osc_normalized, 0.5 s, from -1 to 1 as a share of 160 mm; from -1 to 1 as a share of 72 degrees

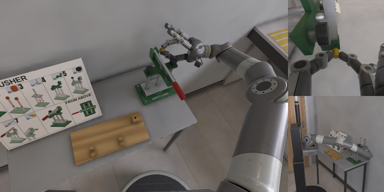R 743 8 222, 5 100 0, 16 0 99, 11, tips 0 -19 175, 30 108 170, 0 15 178, -30 98 176. Base. Camera 169 170 804, 49 -8 -87, -4 -100 7

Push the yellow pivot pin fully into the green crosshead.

[-0.036, 0.091, 0.000, 0.000, 0.000, 0.000, 1.00, 0.000, 0.000, 0.000, 0.000, 0.000, 0.000, 0.000, 0.000, 0.000, 0.000, 0.000, 0.000, 0.000, 0.000, 0.000]
